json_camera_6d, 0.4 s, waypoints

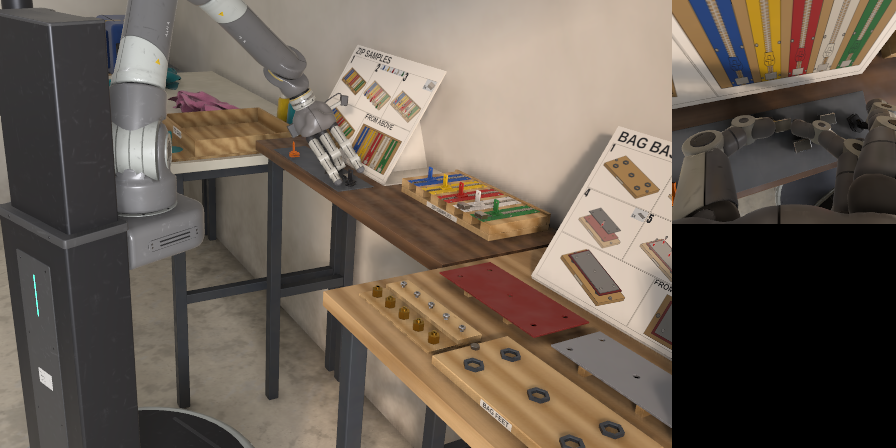R 6 -142 1845, 46 83 33, 22 25 -94, 18, tips 0 -23 158, 30 111 168, 0 18 160, -30 113 167. Camera 1406, 5 -93 -37
{"arm": {"position": [0.006, -0.142, 1.845], "rotation": [0.861, -0.504, 0.071, 0.223, 0.249, -0.942], "gripper": 0.018, "thumb": [0.000, -0.023, 0.158], "index": [0.030, 0.111, 0.168], "middle": [0.000, 0.018, 0.160], "ring": [-0.030, 0.113, 0.167]}}

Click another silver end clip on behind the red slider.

{"arm": {"position": [0.014, -0.187, 1.819], "rotation": [0.861, -0.502, 0.082, 0.234, 0.249, -0.940], "gripper": 0.001, "thumb": [0.000, -0.019, 0.156], "index": [0.030, 0.098, 0.174], "middle": [0.000, 0.011, 0.157], "ring": [-0.030, 0.107, 0.171]}}
